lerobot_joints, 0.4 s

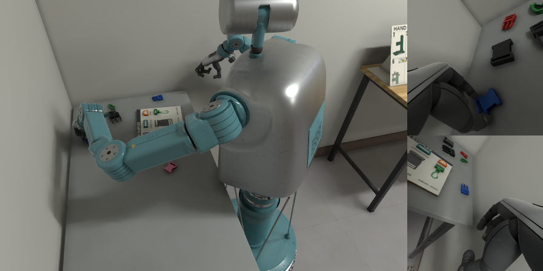R joints 14 48 5 141 52 -90 18, 415 -282 104, 0 0 -100, 94 34 0, 26, tips 16 18 107, 16 75 107, 6 44 74. L joints 72 39 -66 78 46 -57 37, 667 255 16, 0 0 -100, -100 7 0, 17, tips 15 -25 125, 15 -70 126, 6 -43 74. Torso joints 210. Base. Camera -161 792 852, 36 -65 -67, -86 -50 2
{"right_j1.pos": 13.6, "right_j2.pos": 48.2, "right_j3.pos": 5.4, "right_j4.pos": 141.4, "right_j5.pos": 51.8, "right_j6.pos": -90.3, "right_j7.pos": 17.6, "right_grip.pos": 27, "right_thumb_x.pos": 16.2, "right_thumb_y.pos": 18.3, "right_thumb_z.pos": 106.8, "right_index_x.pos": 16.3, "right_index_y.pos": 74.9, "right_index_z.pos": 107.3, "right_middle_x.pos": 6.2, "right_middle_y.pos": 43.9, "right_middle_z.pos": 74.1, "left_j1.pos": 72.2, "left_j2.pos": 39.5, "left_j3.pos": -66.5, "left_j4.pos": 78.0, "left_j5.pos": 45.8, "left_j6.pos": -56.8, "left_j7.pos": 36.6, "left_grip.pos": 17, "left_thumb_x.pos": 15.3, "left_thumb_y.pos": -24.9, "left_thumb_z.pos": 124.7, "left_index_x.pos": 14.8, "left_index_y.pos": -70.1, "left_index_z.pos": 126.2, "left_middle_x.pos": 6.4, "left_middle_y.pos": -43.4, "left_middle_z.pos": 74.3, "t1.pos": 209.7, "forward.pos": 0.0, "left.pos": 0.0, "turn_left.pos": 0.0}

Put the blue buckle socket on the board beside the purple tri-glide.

{"right_j1.pos": 13.6, "right_j2.pos": 48.2, "right_j3.pos": 5.4, "right_j4.pos": 141.4, "right_j5.pos": 51.8, "right_j6.pos": -90.3, "right_j7.pos": 17.7, "right_grip.pos": 27, "right_thumb_x.pos": 16.7, "right_thumb_y.pos": 19.1, "right_thumb_z.pos": 106.8, "right_index_x.pos": 16.3, "right_index_y.pos": 75.0, "right_index_z.pos": 107.8, "right_middle_x.pos": 6.2, "right_middle_y.pos": 43.9, "right_middle_z.pos": 74.2, "left_j1.pos": 72.5, "left_j2.pos": 39.6, "left_j3.pos": -66.4, "left_j4.pos": 78.2, "left_j5.pos": 46.2, "left_j6.pos": -57.5, "left_j7.pos": 36.4, "left_grip.pos": 0, "left_thumb_x.pos": 16.4, "left_thumb_y.pos": -42.7, "left_thumb_z.pos": 119.4, "left_index_x.pos": 17.2, "left_index_y.pos": -52.4, "left_index_z.pos": 120.8, "left_middle_x.pos": 6.5, "left_middle_y.pos": -43.5, "left_middle_z.pos": 69.8, "t1.pos": 209.6, "forward.pos": 0.0, "left.pos": 0.0, "turn_left.pos": 0.0}
